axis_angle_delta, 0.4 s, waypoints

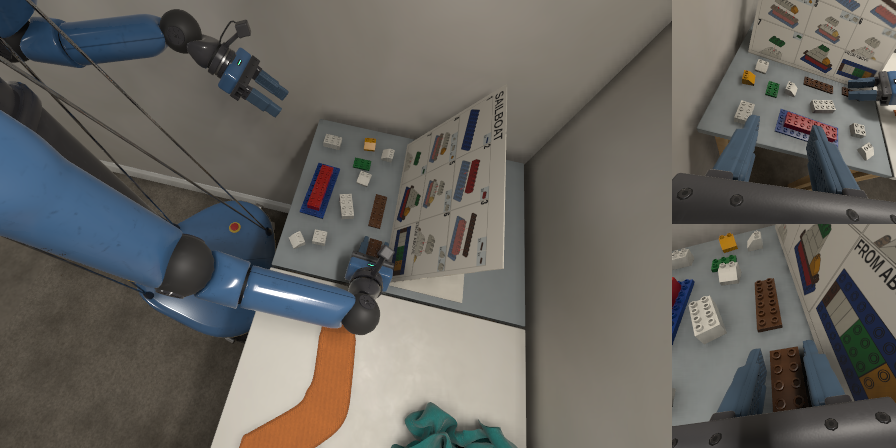R 545 -164 781, 34 77 -54, 92 -40 0, 39. L 341 147 950, 77 -30 -56, -29 -95 12, 50. Base. Camera 387 -413 1512, 9 40 -91, 99 -11 5

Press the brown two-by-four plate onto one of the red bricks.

right position: 0.0 0.0 -0.1; rotation: -0.87 0.40 -0.29 0.1; gripper: 0.0
left position: 0.0 0.0 0.0
base: 0.0 0.0 0.0
